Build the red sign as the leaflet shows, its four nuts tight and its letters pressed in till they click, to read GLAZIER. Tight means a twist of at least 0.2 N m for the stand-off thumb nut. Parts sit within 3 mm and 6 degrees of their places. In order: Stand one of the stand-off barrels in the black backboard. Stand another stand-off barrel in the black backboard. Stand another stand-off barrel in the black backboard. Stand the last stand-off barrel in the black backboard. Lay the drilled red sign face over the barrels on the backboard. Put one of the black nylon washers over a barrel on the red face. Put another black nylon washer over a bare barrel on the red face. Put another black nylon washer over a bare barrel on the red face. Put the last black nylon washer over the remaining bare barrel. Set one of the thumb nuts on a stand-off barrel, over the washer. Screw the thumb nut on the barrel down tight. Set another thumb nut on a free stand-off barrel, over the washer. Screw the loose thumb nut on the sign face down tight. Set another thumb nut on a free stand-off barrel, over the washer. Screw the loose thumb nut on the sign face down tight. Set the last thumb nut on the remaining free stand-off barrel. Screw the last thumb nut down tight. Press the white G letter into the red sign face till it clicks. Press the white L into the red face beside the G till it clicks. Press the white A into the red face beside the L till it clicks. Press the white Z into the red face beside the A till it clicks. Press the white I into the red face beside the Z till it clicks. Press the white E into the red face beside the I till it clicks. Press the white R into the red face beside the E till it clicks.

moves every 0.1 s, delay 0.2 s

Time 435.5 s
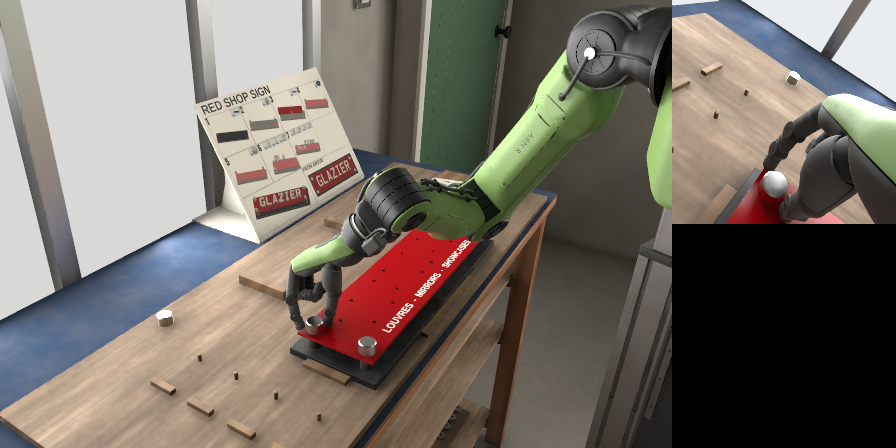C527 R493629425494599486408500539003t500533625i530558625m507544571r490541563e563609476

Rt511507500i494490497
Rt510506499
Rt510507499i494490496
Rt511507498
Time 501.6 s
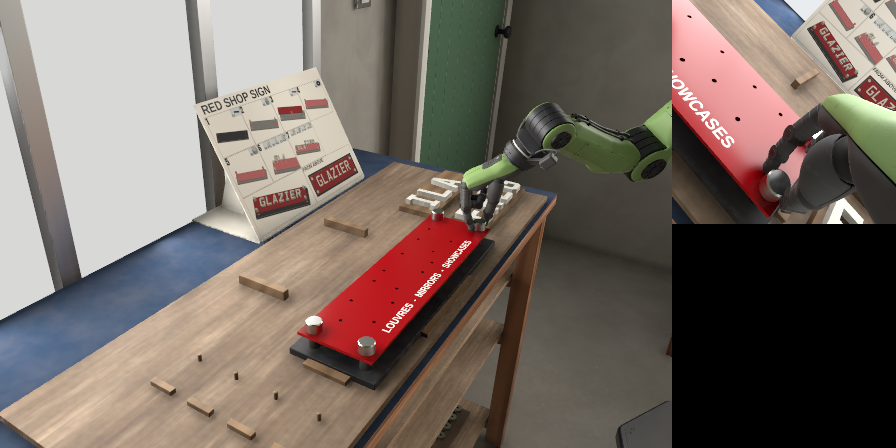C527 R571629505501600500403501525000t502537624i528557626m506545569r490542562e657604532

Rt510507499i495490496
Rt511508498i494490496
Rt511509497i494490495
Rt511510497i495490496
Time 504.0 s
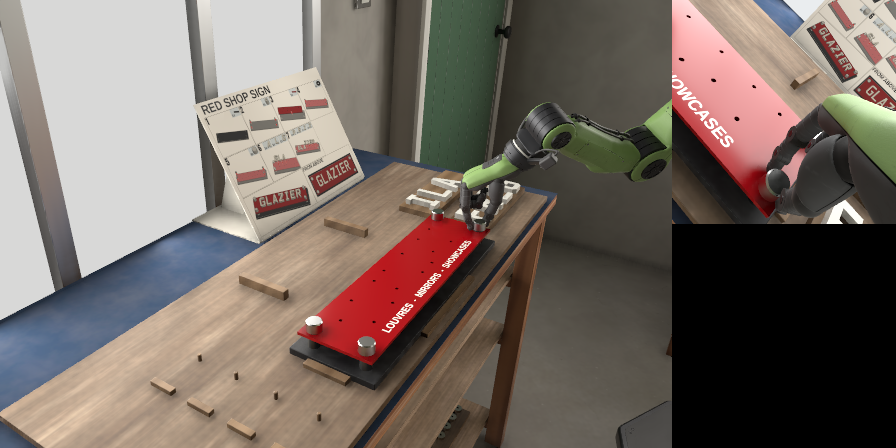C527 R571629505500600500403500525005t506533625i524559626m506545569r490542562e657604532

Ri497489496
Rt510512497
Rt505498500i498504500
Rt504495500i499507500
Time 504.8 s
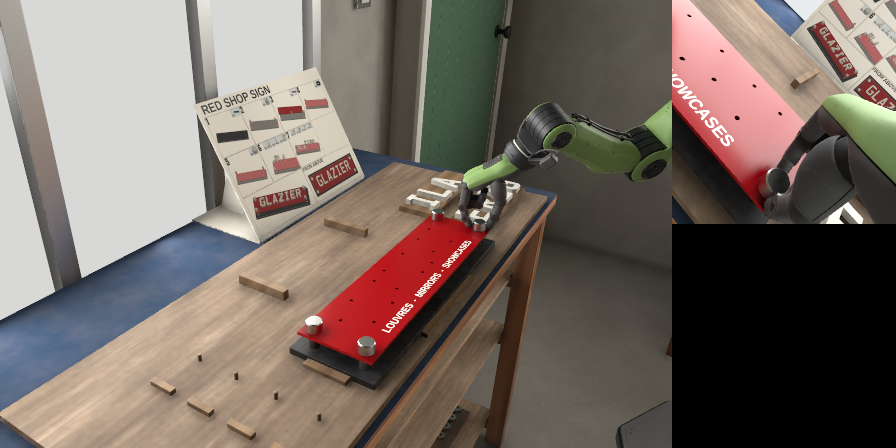C527 R571629505500600500403500524016t514525625i516566626m506545569r490542562e657604532

Rt490508500i510492500
Rt497509499i503492499
Rt506511499i496489498
Rt510512498i493487496
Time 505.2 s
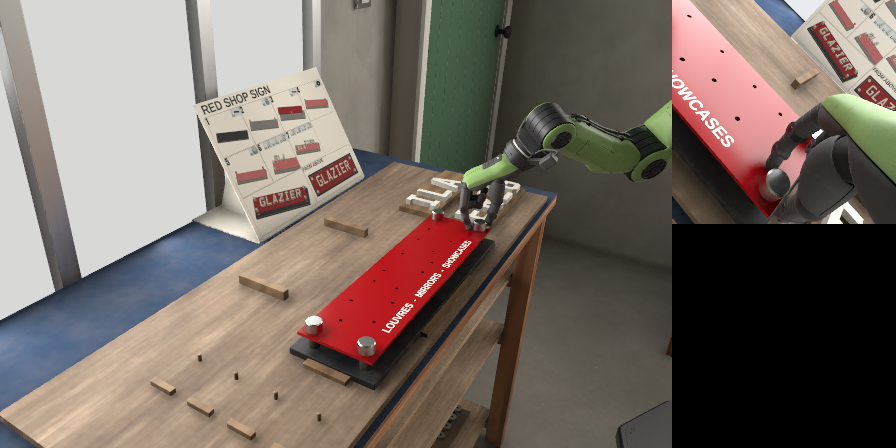C527 R571629505501600500403501524009t500529625i529561626m506545569r490542562e657604532

Rt511507500i494490497
hold
Rt510506499i494491496
Rt511507498
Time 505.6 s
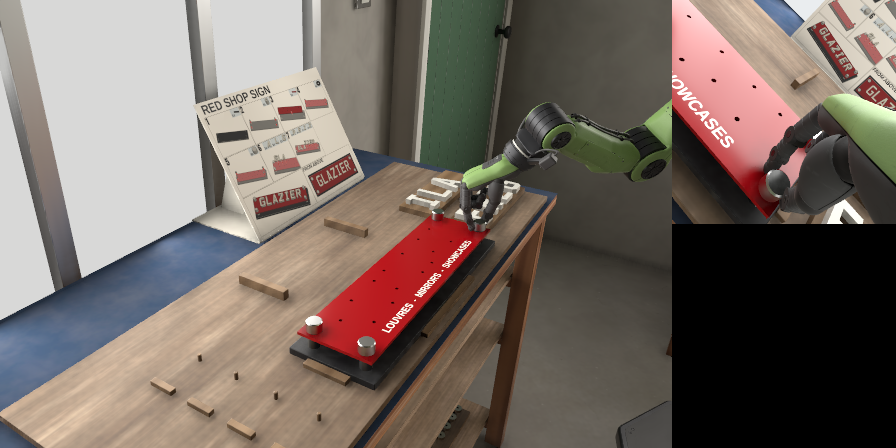C527 R571629505500600500403500525000t503536624i528557626m506545569r490542562e657604532

Rt511508498i494490496
Rt511509498i494490496
Rt512510497
Ri496489496
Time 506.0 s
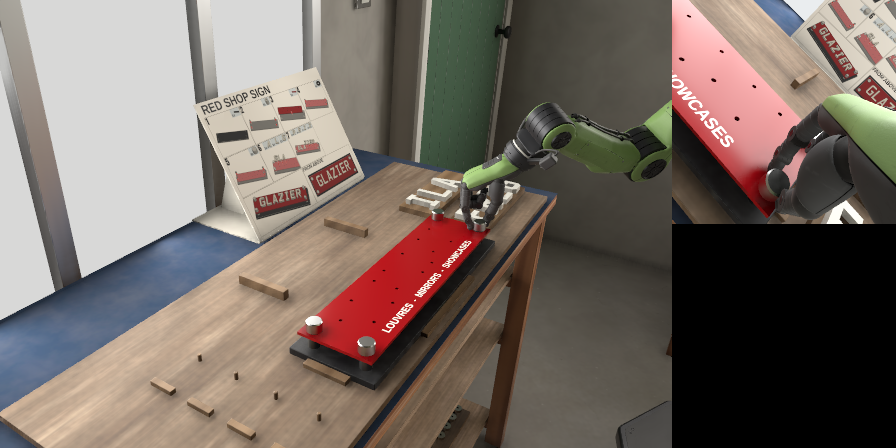C527 R571629505500600500403500525004t506533625i524559626m506545569r490542562e657604532

Ri498489496
Rt505498500i498502500
Rt504496500i499506500
Rt503495500i500507500
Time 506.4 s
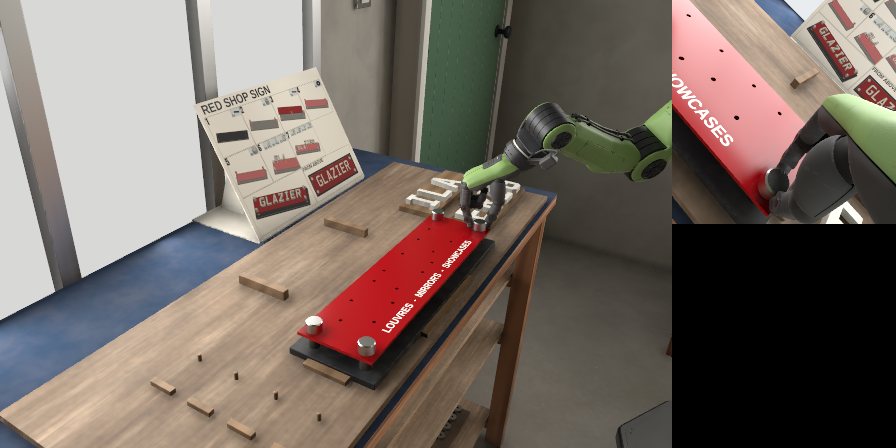C527 R571629505500600500403501524008t511530625i516560626m506545569r490542562e657604532

Rt499497500i503505500
Rt492500500i508500500
Rt487505500i512496500
Rt488508500i512493500
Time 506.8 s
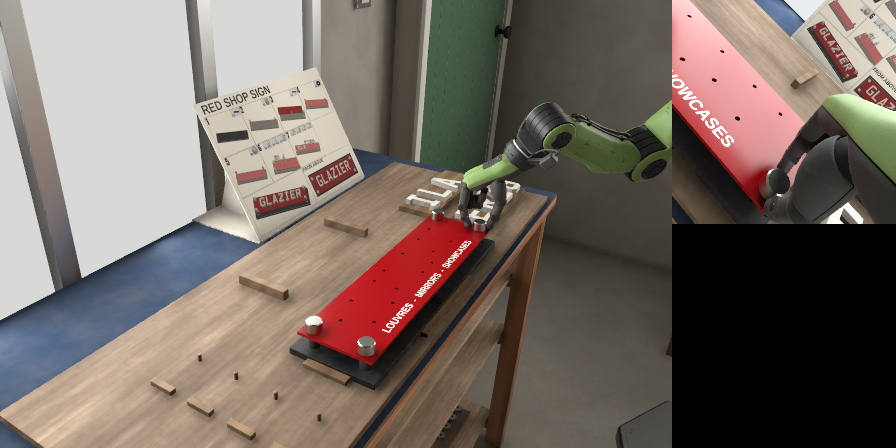C527 R571629505500600500403500524016t512525625i517566626m506545569r490542562e657604532

Rt494508500i506493500
Rt503510499i499490498
Rt509512499i493487497
Rt510512498i493487496
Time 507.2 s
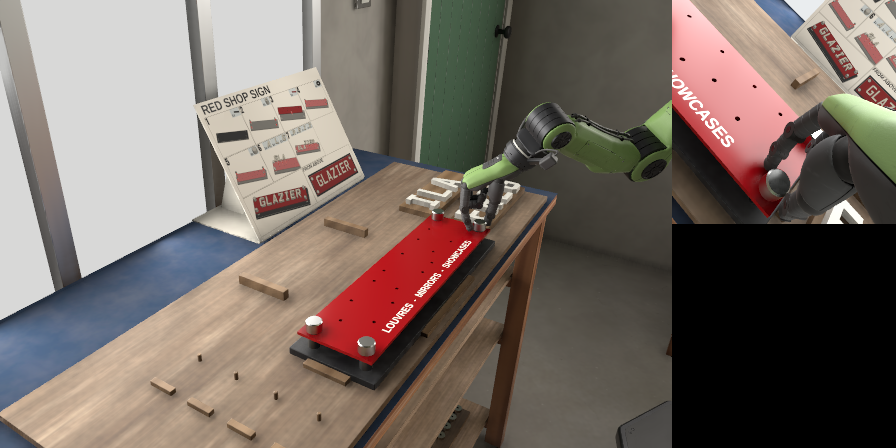C527 R571629505501600500403501525005t499532625i530559626m506545569r490542562e657604532

Rt510506499i494490497
Rt511506499i495491496
Rt511506499i494491496
Rt511507498
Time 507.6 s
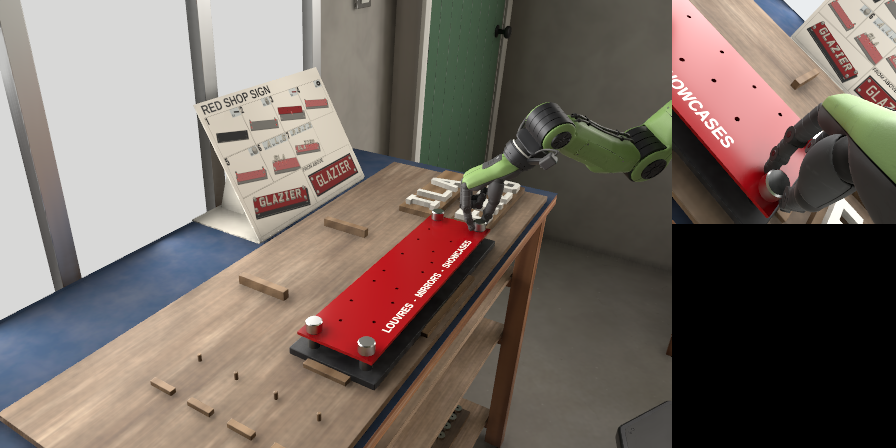C527 R571629505500600500403500525000t503536625i527557626m506545569r490542562e657604532

Rt511508497i494490496
Rt511510497i495490496
Rt511510497i496489496
Rt510512497i497490496
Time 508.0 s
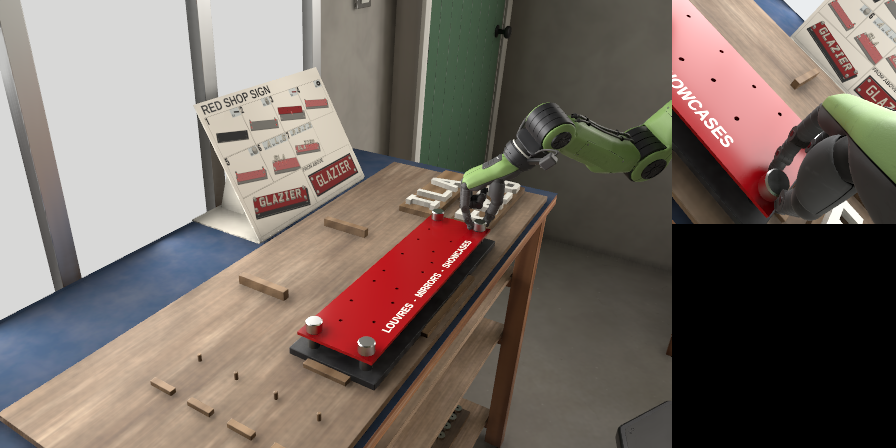C527 R571629505500600500403500525006t507531625i521559626m506545569r490542562e657604532

Rt510512497
Rt504497500i498504500
Rt503495500i499507501
Rt501495500i501507501
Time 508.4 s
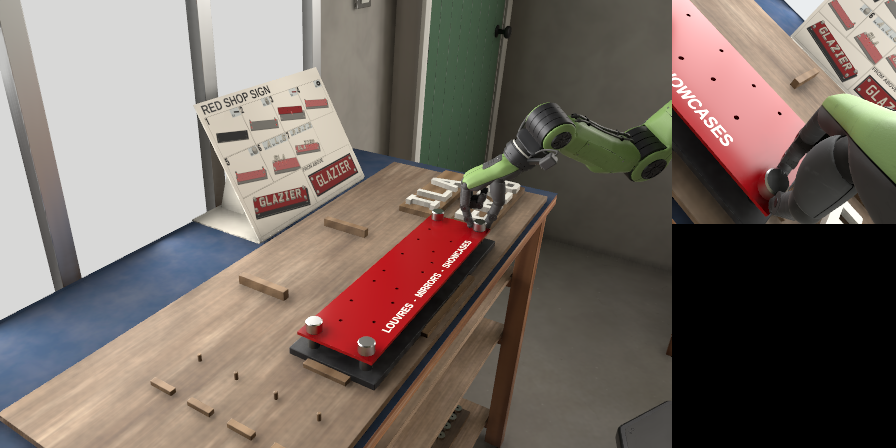C527 R571629505501600500403501525007t511530625i516559625m506545569r490542562e657604533

Rt495498500i506503500
Rt489503500i511498500
Rt487507500i513494500
Rt492508500i509493500
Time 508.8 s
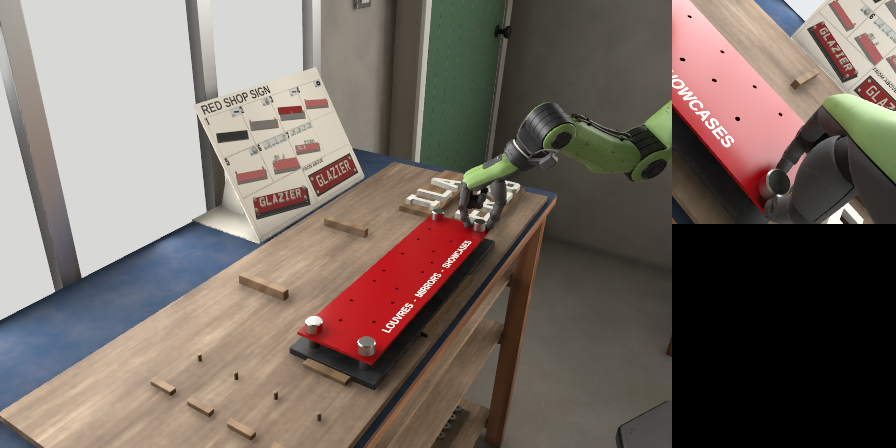C527 R571629505500600500403500524016t512525625i517566626m506545569r490542562e657604532

Rt499509500i501491499
Rt507511499i495489497
Rt510512498i493487496
Rt511507499i494490497
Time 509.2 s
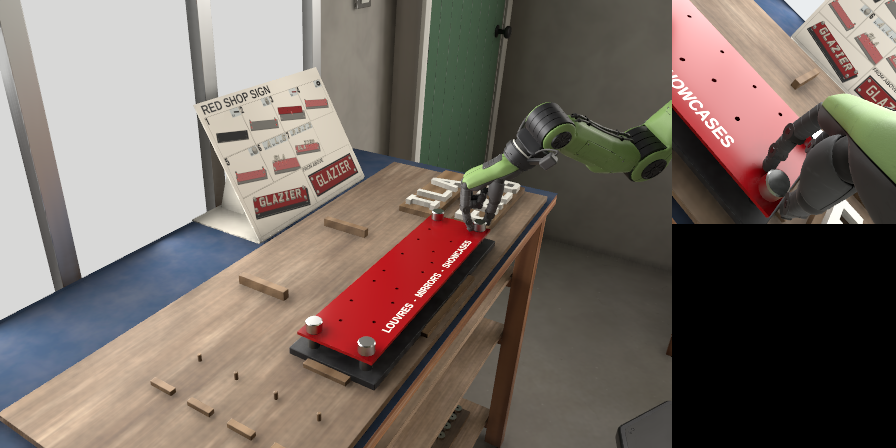C527 R571629505500600500403501524002t501534625i529557626m506545569r490542562e657604532

hold
Rt511506499i495491496
Ri495490496
Rt511508498i494490496
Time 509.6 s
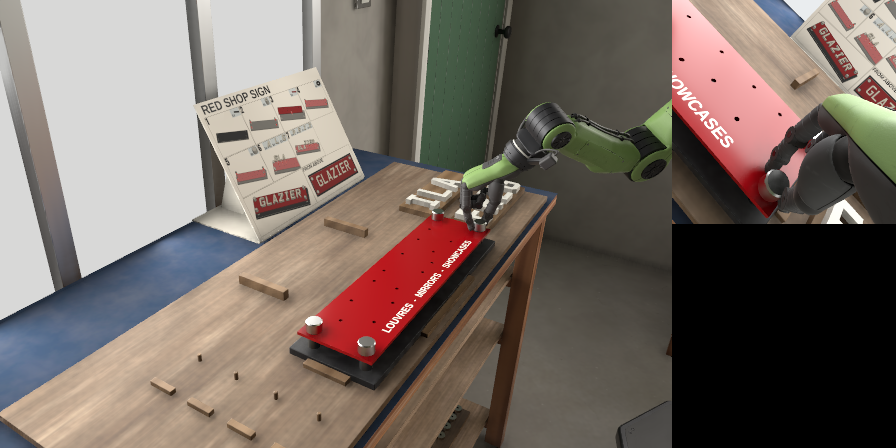C527 R571629505500600500403500525002t504535625i526558627m506545569r490542562e657604532

Rt511509497i494490496
Rt512510497i495490496
Ri496489496
Ri498489496
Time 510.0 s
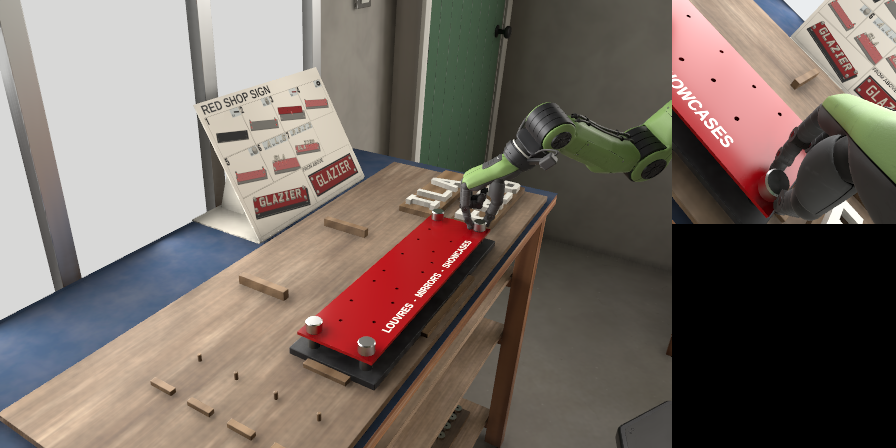C527 R571629505500600500403500525006t507532625i521559626m506545569r490542562e657604532

Rt505498500i498503500
Rt504495499i500506500
Ri500507500
Rt498498500i504505500
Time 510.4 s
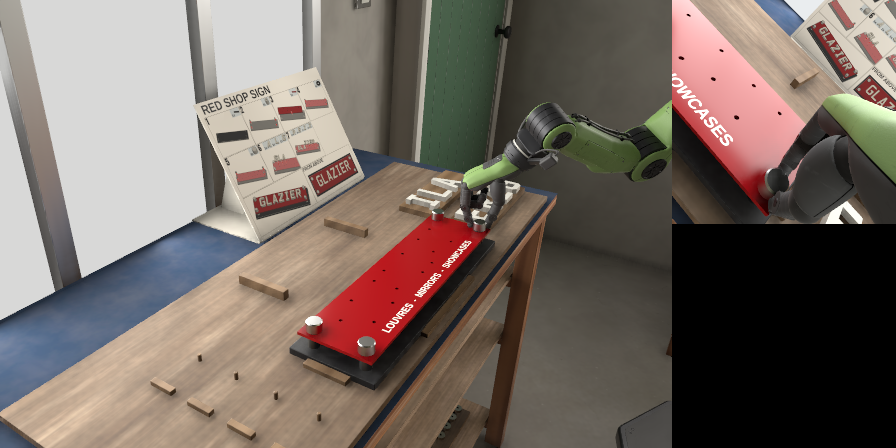C527 R571629505500600500403500524010t512528625i515561626m506545569r490542562e657604532

Rt490501500i509500500
R500500500t486505500i512495500
Rt488507500i511493500
Rt496509500i505492500
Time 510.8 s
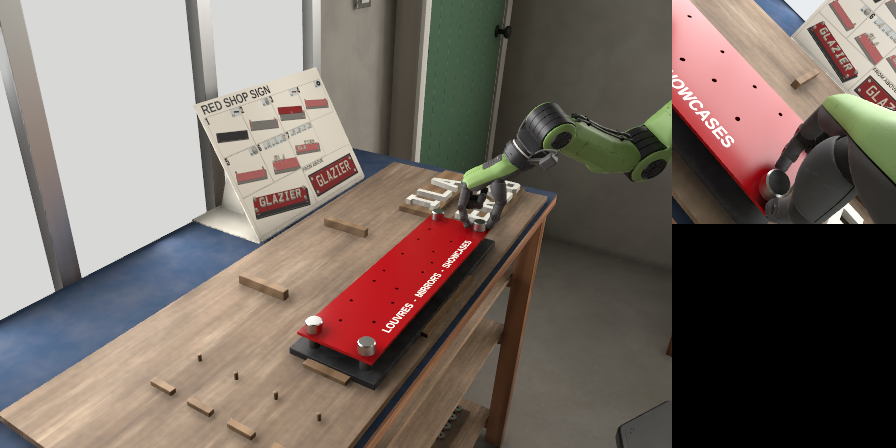C527 R571629505500600500403501524015t507526625i522565626m506545569r490542562e657604532

Rt505511500i498490499
Rt510513499i493487497
Rt511507500
Ri494490497
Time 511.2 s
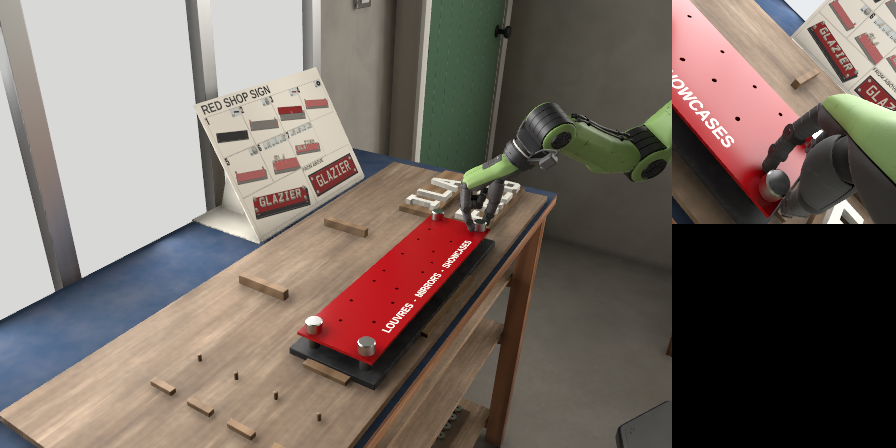C527 R571629505500600500403501524002t501535625i530557626m506545569r490542562e657604532

Rt510506499i495491496
Rt510507499
Rt510508498i496490496
Ri495490496
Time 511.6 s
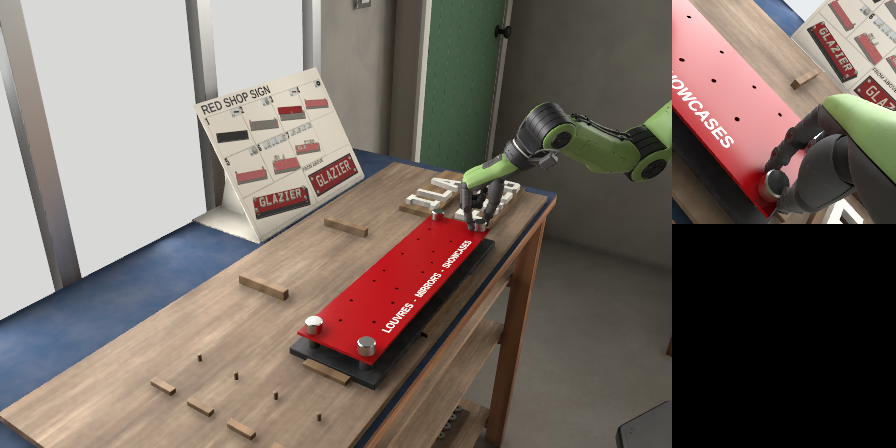C527 R571629505500600500403500524003t504534625i526558627m506545569r490542562e657604532

Rt510509498
hold
Ri497490496
Rt502499500i499501500
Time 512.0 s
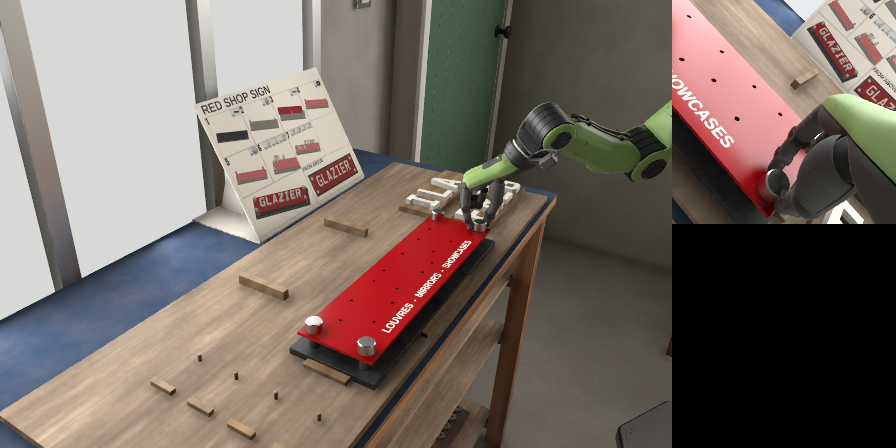C527 R571629505500600500403500524005t506532625i523559626m506545569r490542562e657604532

Rt500496500i500504500
Rt499495500i501505500
Rt498497500i502503500
Rt496500500i505500500
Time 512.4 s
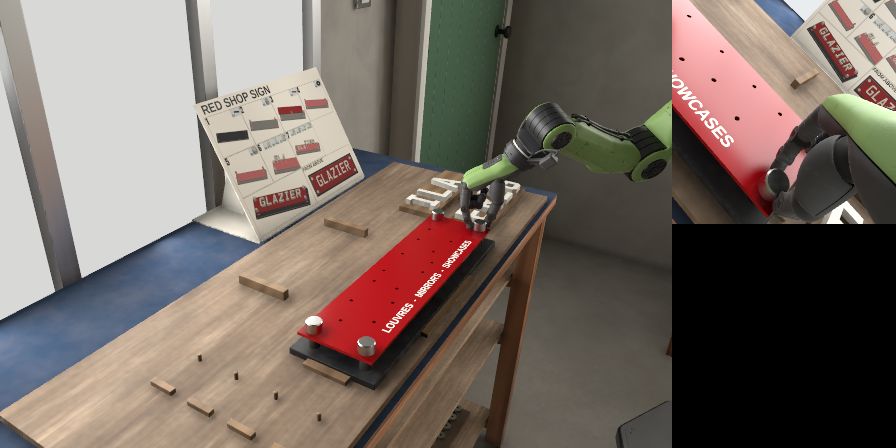C527 R571629505500600500403500524009t507529625i522562626m506545569r490542562e657604532

Rt494503500i507497500
Rt493505500i506495500
Rt497506500i503495500
Rt503508499i498492498
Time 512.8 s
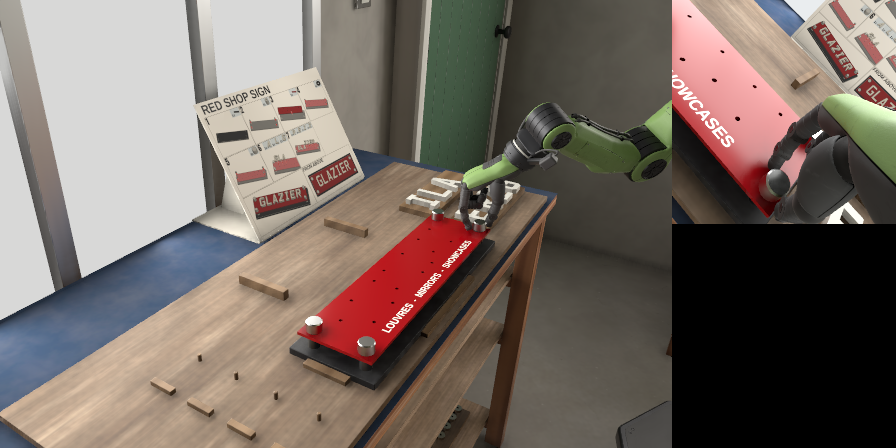C527 R571629505500600500403501524010t501529625i528562626m506545569r490542562e657604532

Rt509511499i494489497
Rt510511498i493487496
Rt510506500i494490497
Rt510506500i495491497
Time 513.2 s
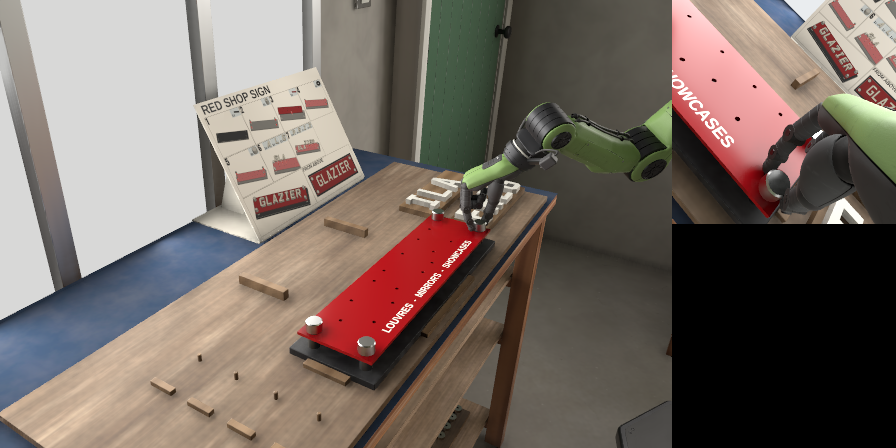C527 R571629505500600500403501525000t502536625i528557626m506545569r490542562e657604532

hold
hold
hold
Rt509508499
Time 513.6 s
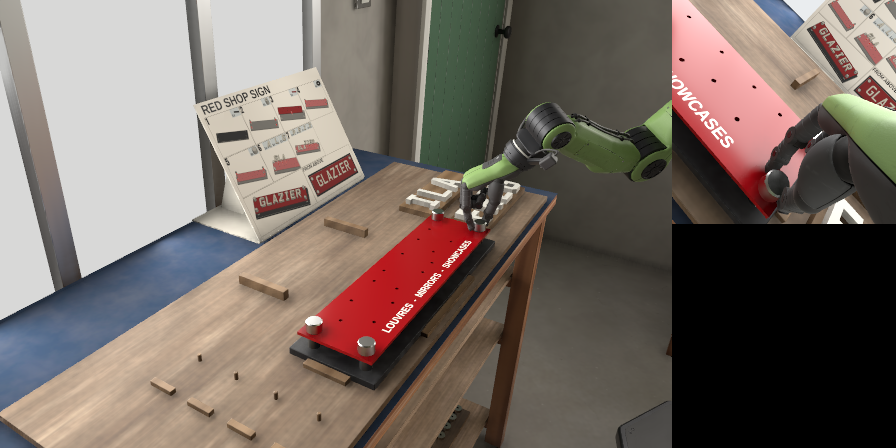C527 R571629505500600500403500524002t504534625i527558627m506545569r490542562e657604532

hold
hold
Ri496490496
Rt505508498i497491496
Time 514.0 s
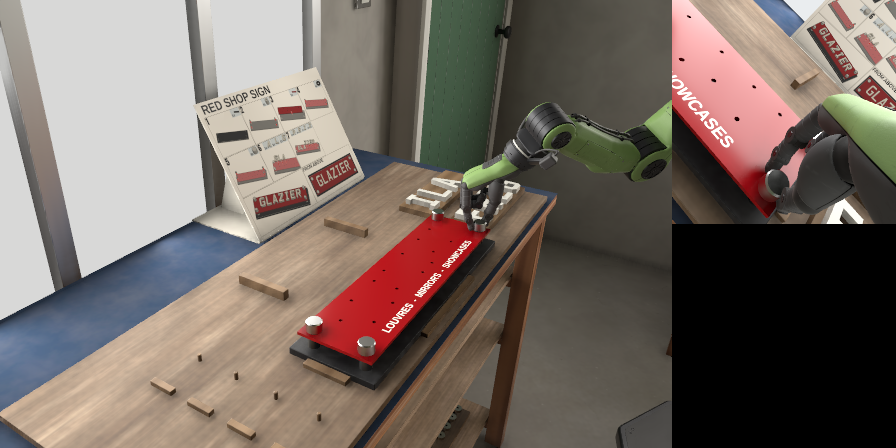C527 R571629505500600500403500524003t504534625i526558627m506545569r490542562e657604532

Rt500502499i500498498
Rt496497500i503502500
Rt497496500i502503500
Rt502494500i498505500
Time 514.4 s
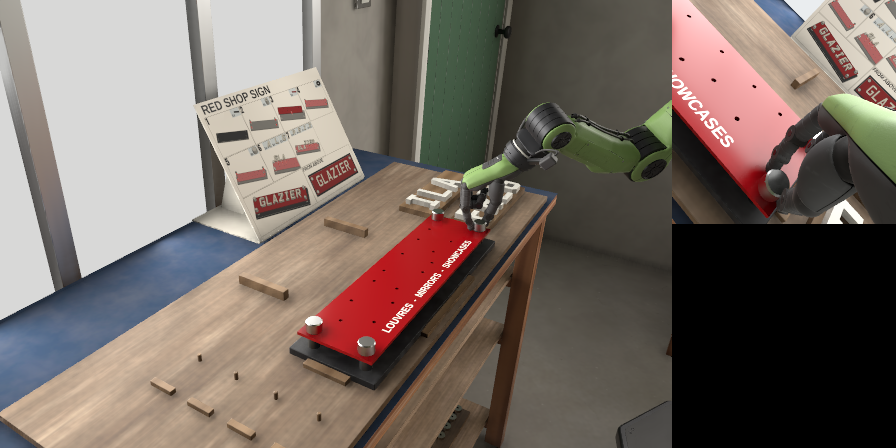C527 R571629505500600500403500524003t503534624i527558626m506545569r490542562e657604532

Rt508493500i492506500
Rt512494500i489505500
Rt499500500i501500500
Rt501501500i499501500m500499502r500499501
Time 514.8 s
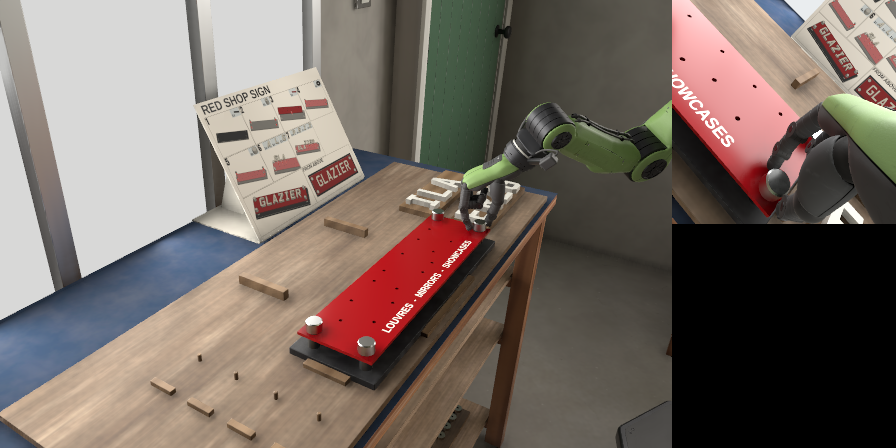C527 R571629505501600500403501525013t507527625i523564626m506545569r490542562e657604532

Rt505500500i496503500m500499505r500498504
hold
hold
R501499498502495500500t503500499r500500501
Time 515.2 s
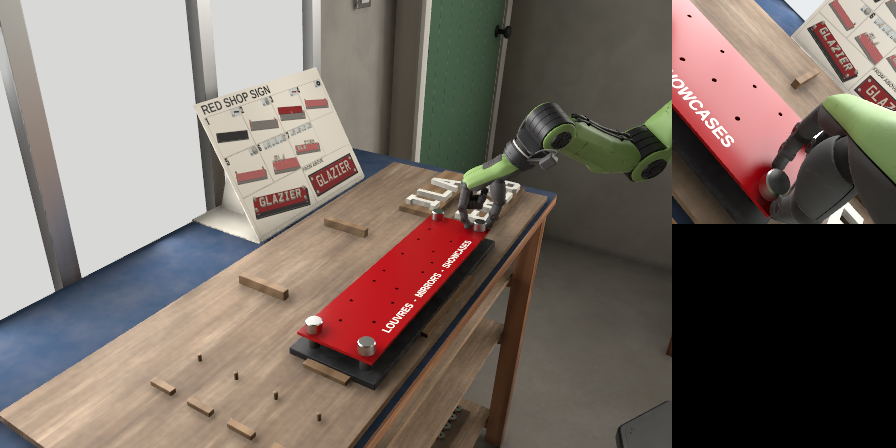C527 R571629505501600500403501525015t512526625i518567626m506544572r490540564e657604532

R502499496505491500500i499500499
R502499496506490499500
R501500497506490499500
R500500498506490500500t499500500
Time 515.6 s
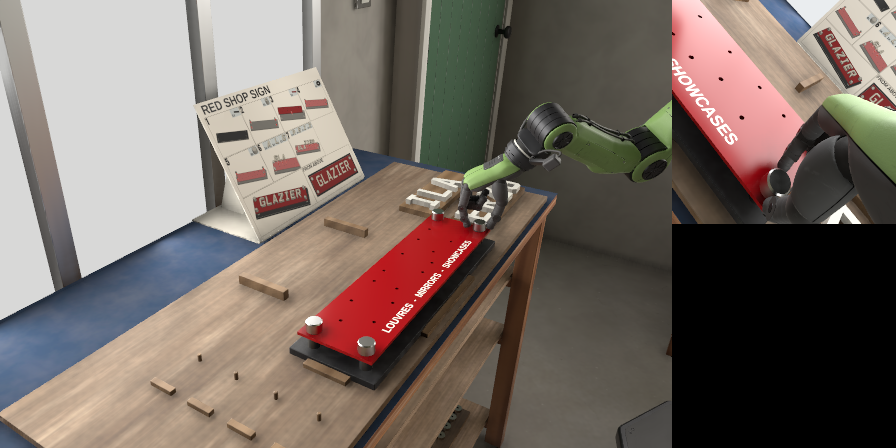C527 R571629504500600503402500518016t515525624i516568626m506544574r490540566e657604532

R500500499506491500500
R501500499503494500500
R500500499501498500500
hold
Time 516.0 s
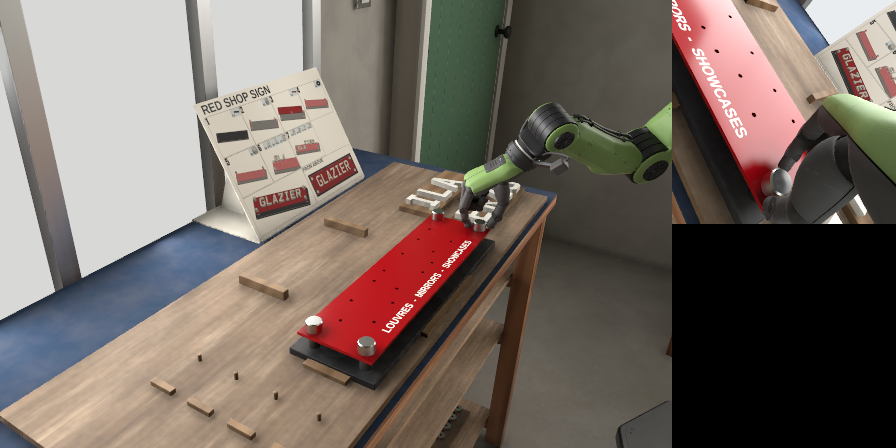C527 R572629504500599513400500503016t515525624i515568625m506544574r490540566e657604531

hold
Rt500503500i499498500
Rt500504500i499497500
Rt500504500i500496500
Rt500499500i500496500
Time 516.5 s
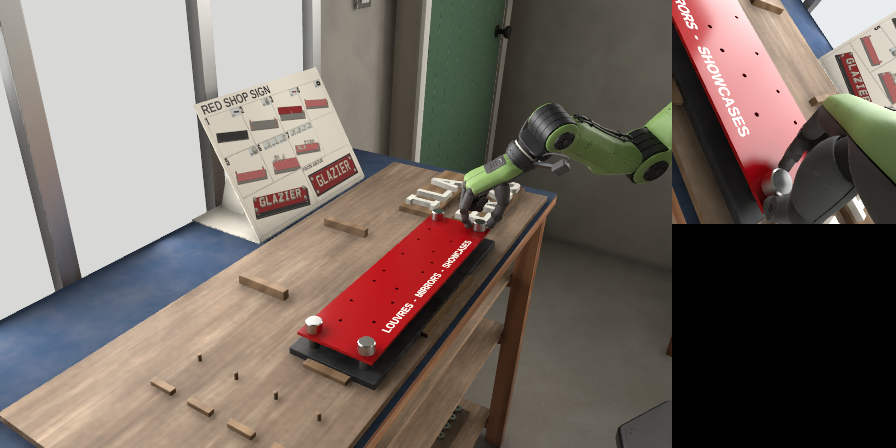C527 R572629504500599513400500501013t515527624i515567625m506544574r490540566e657604531

Ri500498500
Rt501504499i501497499
Rt501507499i501495499m500500497r500500497
hold
Rm500500497r500500497
Rt500506499i500494498m500500497r500500497
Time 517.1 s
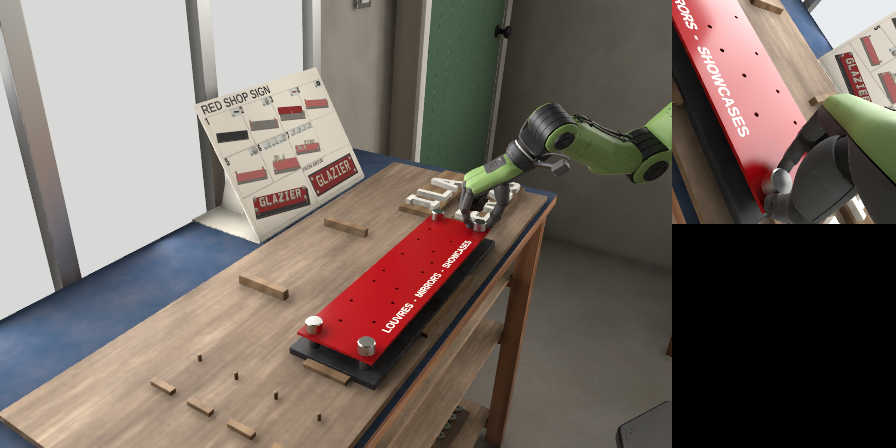C527 R572629504500599513400500501011t515529624i515564625m506544572r490540564e657604531

Ri501493498m500500497
Rt501507498m500500497r500500497
Rm500500497r500501498
Rm500500497r500501498
Ri501493498m500500497r500501498
Rt501508498r500501498
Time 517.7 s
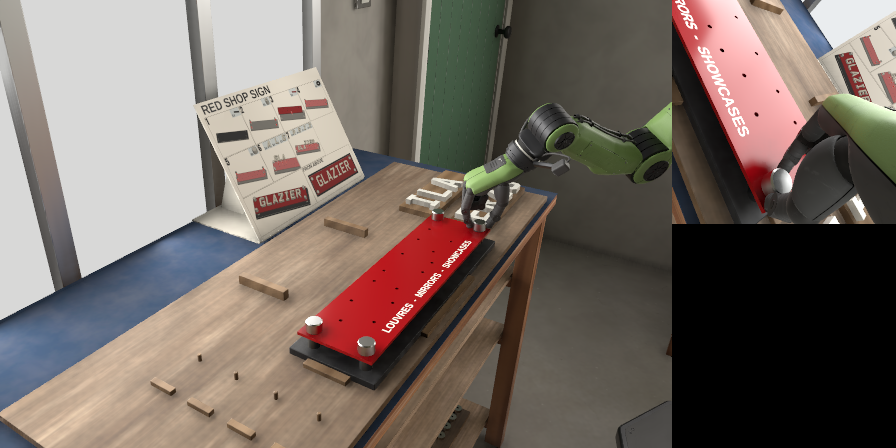C527 R572629504500599513400500501010t515529624i516564625m507544567r490541559e657604531

Ri501492498
Rm500500499r500501499
Rr500501499
Rt501509498m500501499
hold
Ri501491498
Rm500500499r500500499
Rt501512497i502488497m500500501r500500501
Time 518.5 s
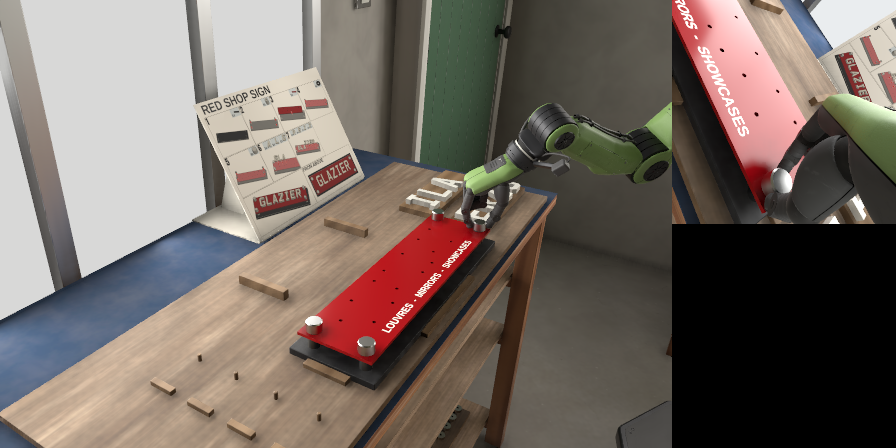C527 R572629504500599513400500501010t515529624i515564625m507545563r490543556e657604531

Rt500500499i500500499m500500502
Rt500495500i501505500m500500503r500499503
Rt496496500i504504500m500500503
Rt490499500i509501500r500499502
Rt486505500i513496500m500500502r500500502
Rt487508500i512493500m500500502
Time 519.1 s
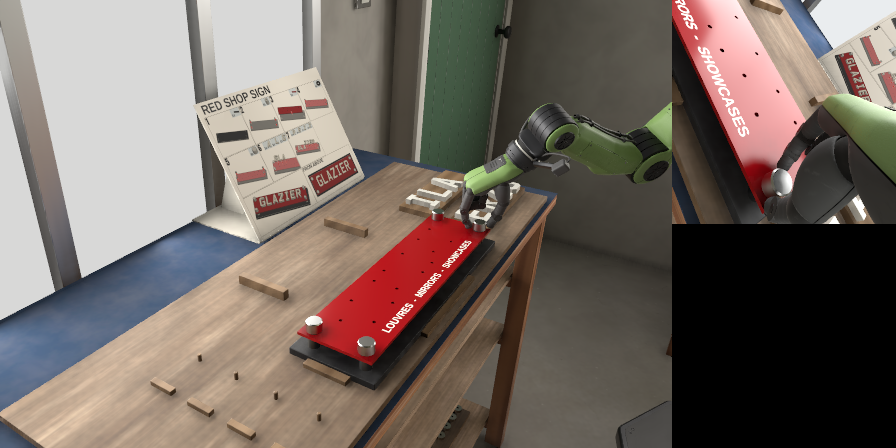C527 R572629504500599513400500501016t513525624i518568625m507545566r490542559e657604531

Rt495509500i506492500r500500502
Rt504511499i498489498
Rt510513498i493487496m500500501
Rt512508500i493490497
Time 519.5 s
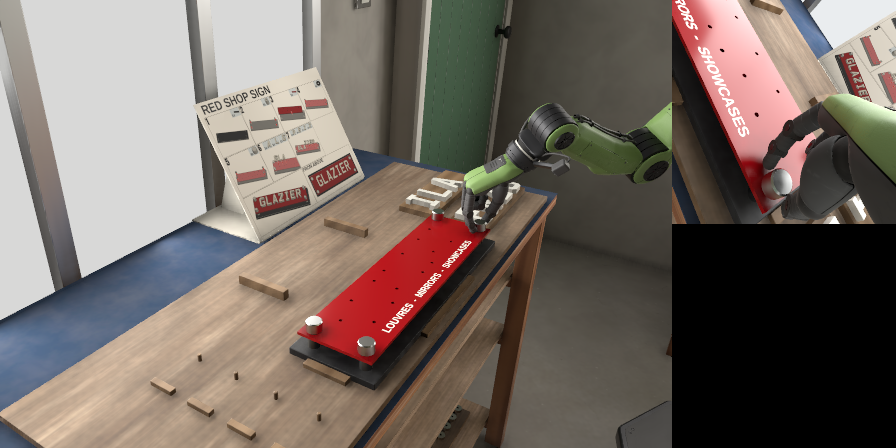C527 R572629504500599513400500501002t500535624i530558625m507545568r490542561e657604531

Rt511507500
Rt511508499i494491496r500500501
Rt511509498i494490496m500500501
Rt512510496i494490495
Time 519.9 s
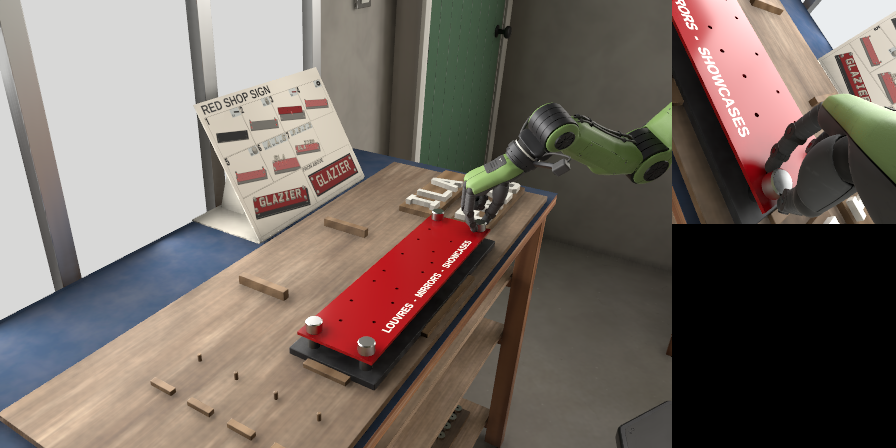C527 R572629504500599513400500501003t504534625i527559626m507545569r490542562e657604531

Rt512511496i494489495
Rt511512495i494489495
Rt510513496
Rt509514496i498487496
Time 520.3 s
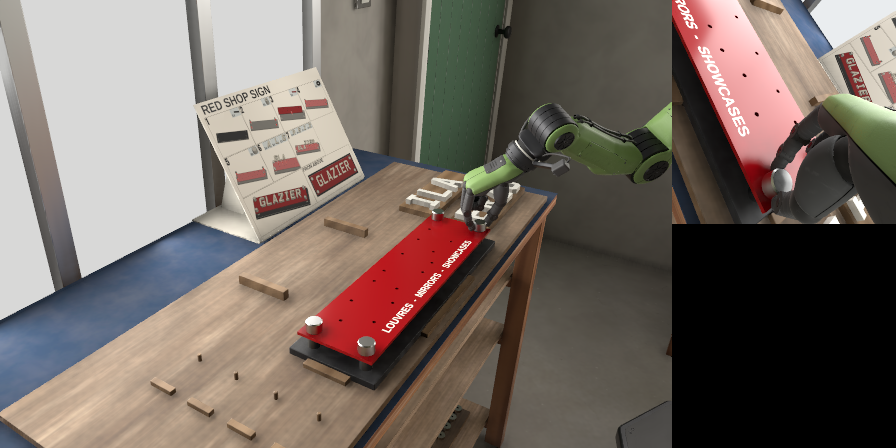C527 R572629504500599513400500501008t510531624i521562625m507545570r490542562e658604531

Rt504499500i498501500
Rt503496500i498503500
Rt502494500i498505500
Rt499496500i500504500
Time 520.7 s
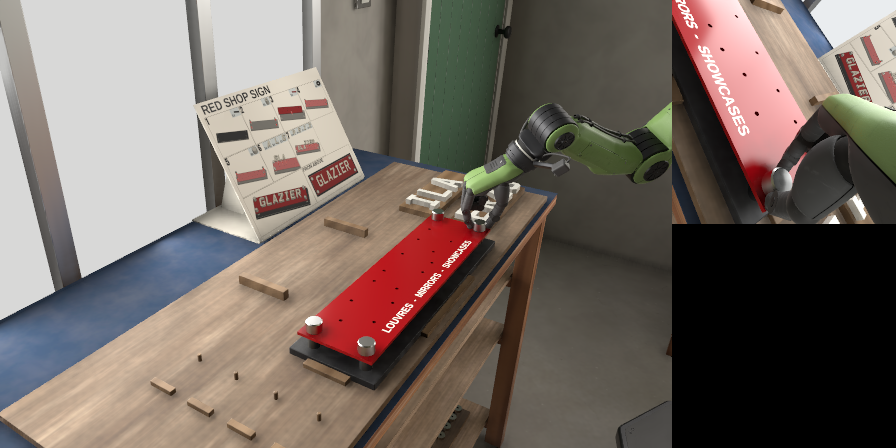C527 R572629504500599513400500501011t515529624i516564626m507545570r490542562e658604531

Rt492499500i507502500
Rt486503500i513497500
Rt484507500i514493500
Rt490508499i509492499
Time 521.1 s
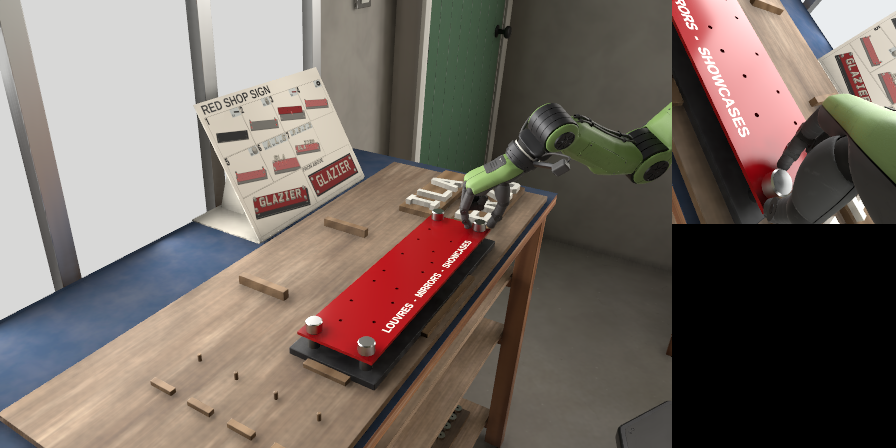C527 R572629504500599513400500501016t509525624i522568626m507545570r490542562e657604531

Rt499510499i501491498
Rt508513499i495488497
Rt511513498i493487496
Rt511508499i494491497
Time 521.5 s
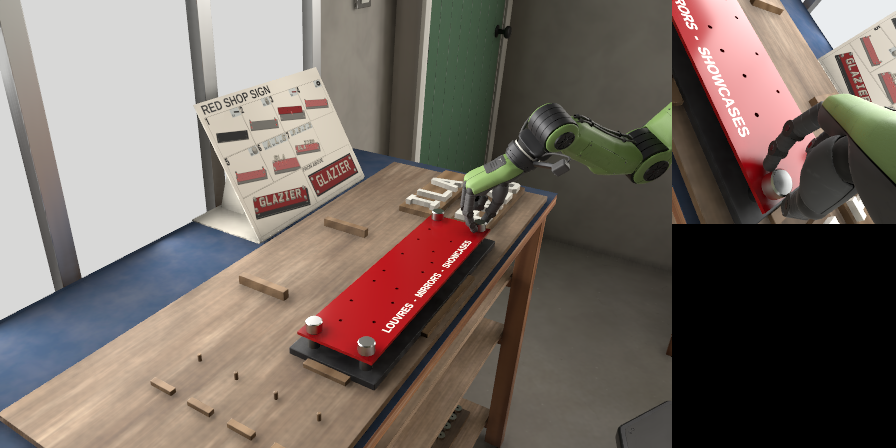C527 R572629504500599513400500501002t500535624i530558624m507545570r490542562e657604531

Rt511507499
Rt512508498i494491496
Rt512509497i494491496
Rt512510497i493490496
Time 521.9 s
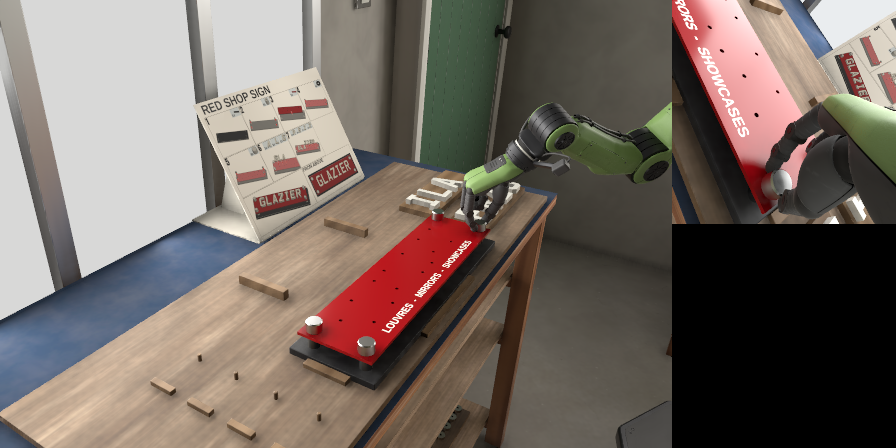C527 R571629504500599513400500501003t504534624i526559625m507545570r490542562e657604531

Rt512511496
Rt511513496i495489496
Rt510514496
Rt509514496
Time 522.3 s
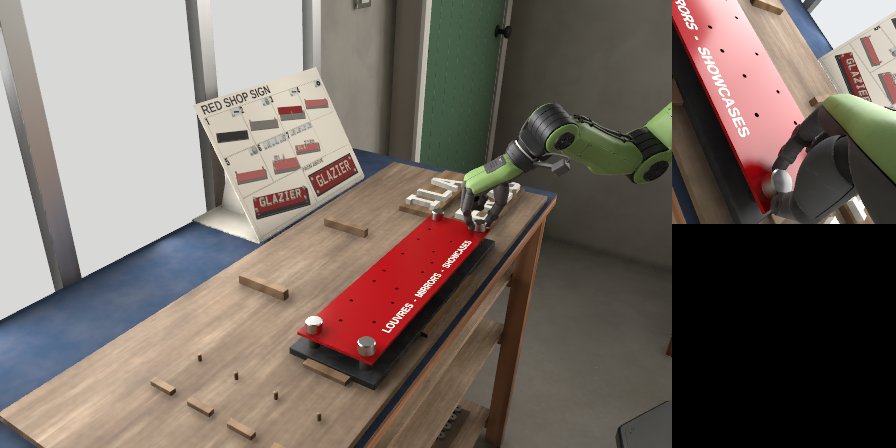C527 R571629504500599513400500501008t510530624i520562625m507545570r490542562e658604531

Rt504498500i498502500
R500500500t503495500i498505500
Rt501495500i498505500
Rt495497500i504503500
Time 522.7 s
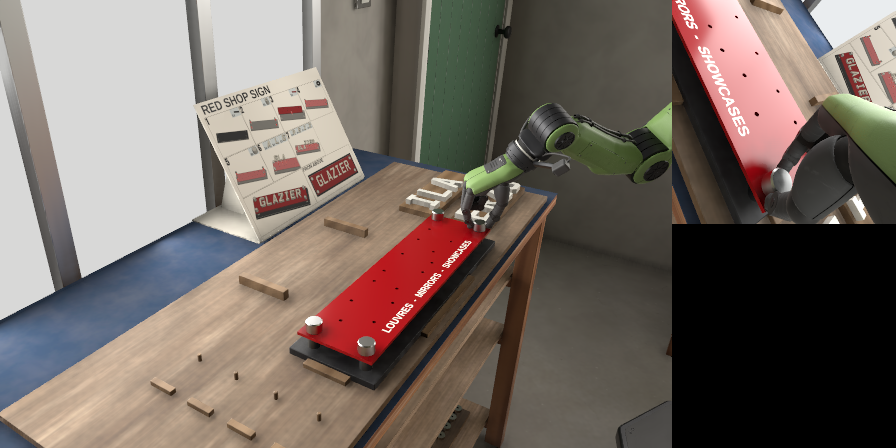C527 R572629504500599513400500501013t516528624i515565625m507545570r490542562e658604531

Rt488501500i511499500
Rt484506500i515495500
Rt486508499i512493499
Rt496509499i504492499
